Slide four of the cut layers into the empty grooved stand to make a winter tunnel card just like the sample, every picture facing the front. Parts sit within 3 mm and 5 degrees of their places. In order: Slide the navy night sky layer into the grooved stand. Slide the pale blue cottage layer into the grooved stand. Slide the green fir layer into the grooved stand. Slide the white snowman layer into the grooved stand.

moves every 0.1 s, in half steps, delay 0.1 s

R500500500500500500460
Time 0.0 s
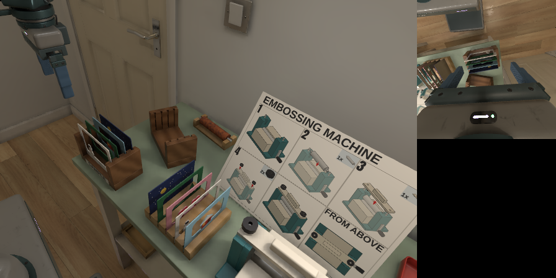C542 R423582377501600500432501573110e413505291

R514504494500500500460
R540510485500498500460
R569518474500498500460
R591524465500496500460
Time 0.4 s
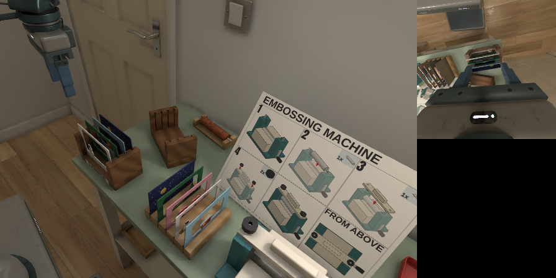C542 R428583375501600500431501573053e413505291

R603528460500496500482
R607530458500496500500
R607530458500496500500
R607530458500494500500
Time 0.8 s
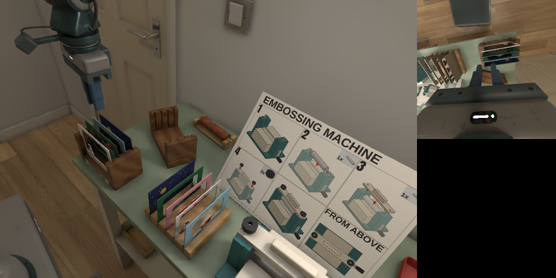C542 R448589367500600500430500571020e414505289

R608528460501494498500
R606528459501494498500
R605532461
R603540460500496500500
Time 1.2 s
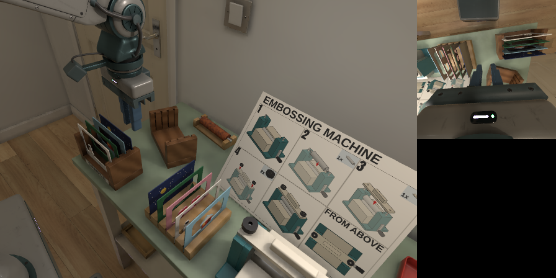C542 R469595359500600500427500568020e417505293

R594554464500496500500
R581572468
R560580478
R536576488
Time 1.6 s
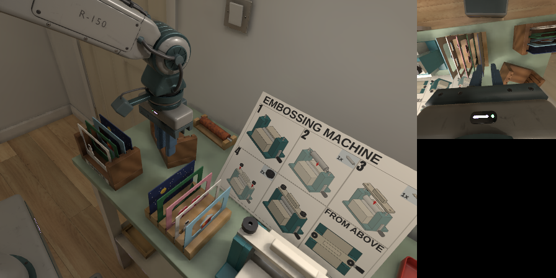C542 R487607352499600500425499566020e424507303

R516562495
R505546496
R501530498
hold
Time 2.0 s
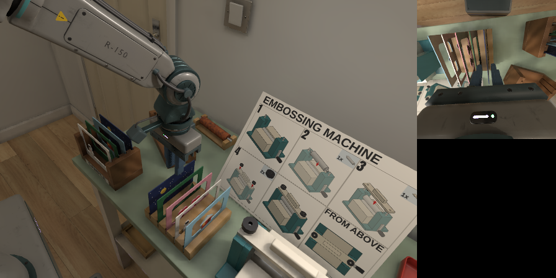C542 R491618350499600500425500566020e430509310

hold
hold
R493516501499498497500
R488534501
R488542501
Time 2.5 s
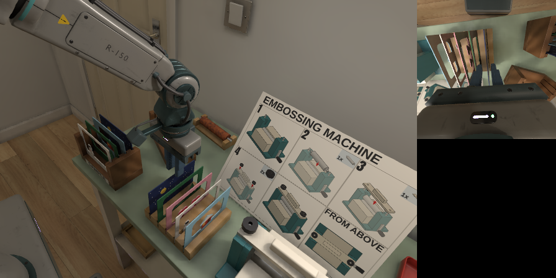C542 R490620351500600500425500566020e430510311

R497536501
R500524500
R500512500500500500480
hold
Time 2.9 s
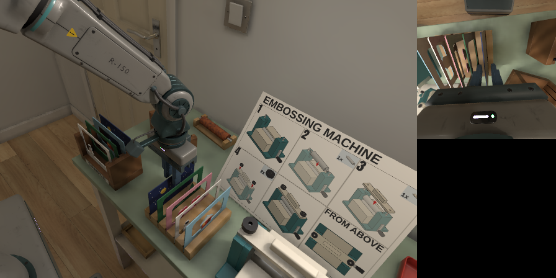C542 R489627351501600499425501566020e432511314

hold
hold
R500496500
R500482500
R500464500
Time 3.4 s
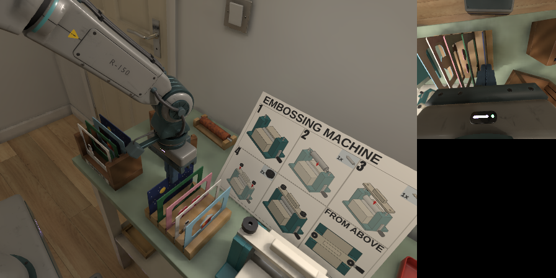C542 R489627351501600500425501566001e432511314

R500442500
R498426499
R498404499
R500388504
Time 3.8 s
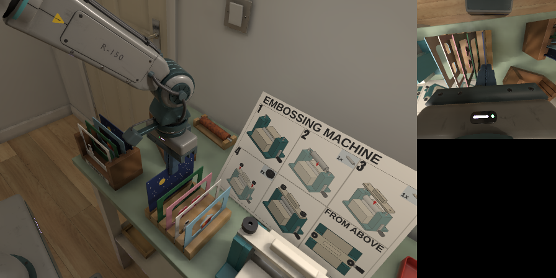C542 R489617351501600500425501566001e429509309

R501390528500512500500
R500408555500526500500
R499444577500548500500
R500476584502566501500
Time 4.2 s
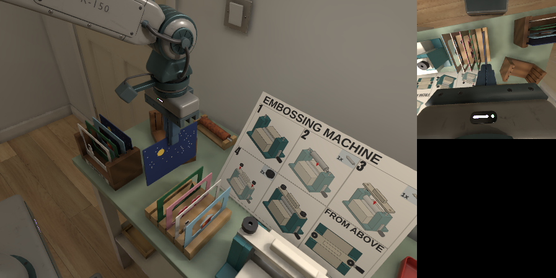C542 R489596356501600500430501572001e424507303

R499496581503576499500e509516559
R500502575501578498500
R498500572501578498500
R502500567501580498500
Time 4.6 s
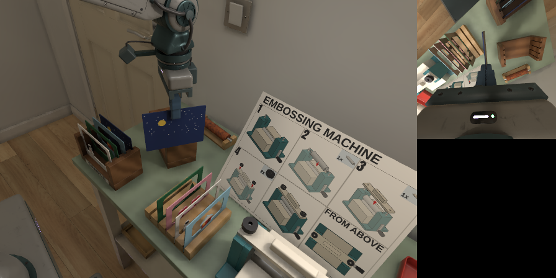C542 R489593372502600500472501596001e426510313

R502500567501578498500
R501500566499578497500
R500500568499578497500
R500500568499580497500
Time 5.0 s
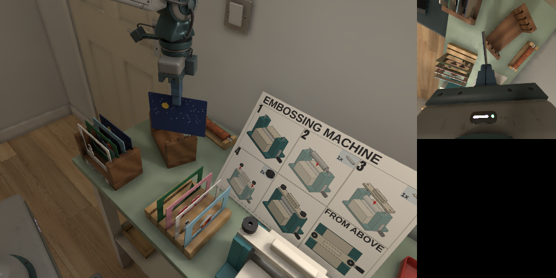C542 R489593385504600498526501597001e427514325

R500500571499578497500
R499502574499578497500
R499510577499572497500
R499520574498562499500
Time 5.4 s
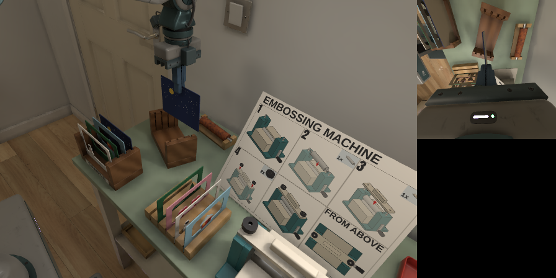C542 R489593399504600495572500569001e427521338

R500528555498538499500
R502532530500516500500
R501530512
R500528504
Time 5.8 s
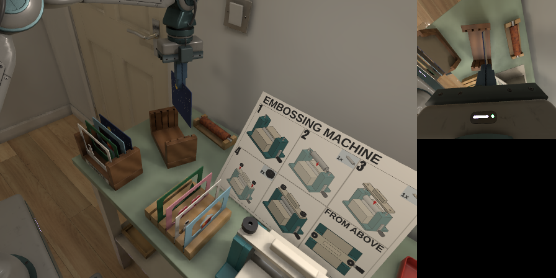C542 R489598411503600493589500545001e429530349

R501518503
R500508500
hold
hold
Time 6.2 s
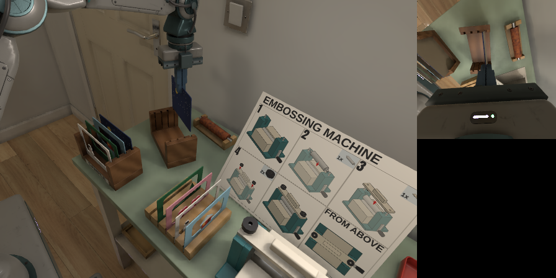C542 R489602411503600493589500545001e429531350

hold
R503502499
R506508501
R505512503
R501514503e495506509
R497514501
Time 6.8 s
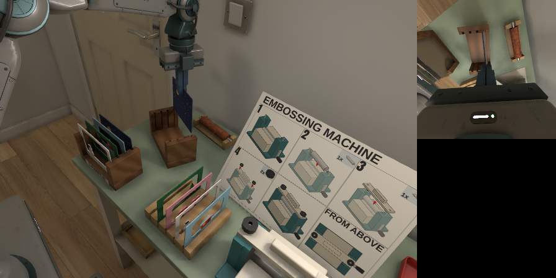C542 R490604412503600494589500545001e430531350

R497514501
R500516500502502501500
R501522498504502502500
R503536495506500501500
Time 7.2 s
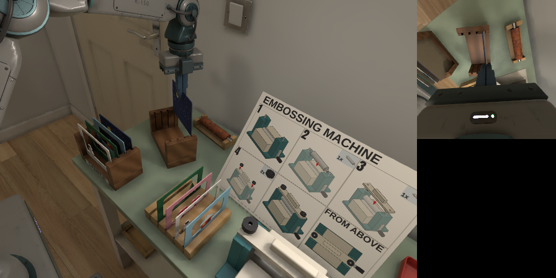C542 R490607412503600494589500545001e429532351

R504548493508500502500
R504556493507500504500
R503556495507500504500
R502548496
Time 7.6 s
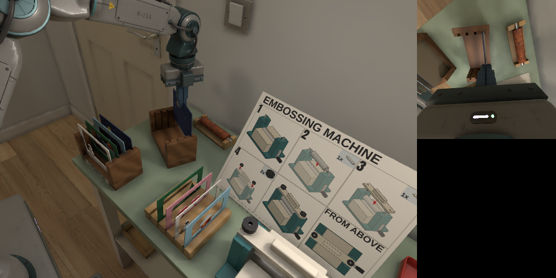C542 R490615411501600498589500545001e430532351

R500538500
R502524501
R500514500500500500511
hold
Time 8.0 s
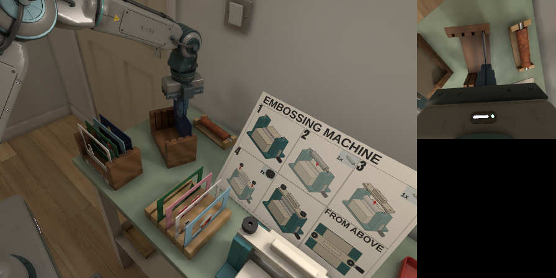C542 R490624410500600500589500545001e431534352

R500504500
hold
hold
hold
R501478498
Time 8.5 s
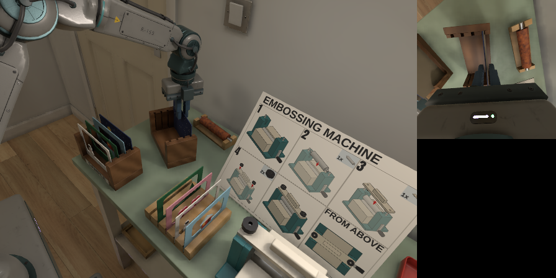C542 R490624410500600500589500545012e431534352

R502456496
R505438482500494500500
R510442460500486500508
R520460425500464500500
